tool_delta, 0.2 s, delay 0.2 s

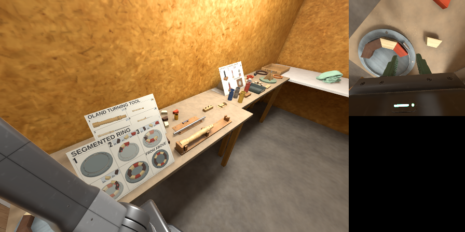R -574 566 270, 0 100 0, -7 0 100, 44. Base. Camera 689, 0 60 80, 100 0 0

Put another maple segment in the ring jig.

R501521500500500536500 B500500500
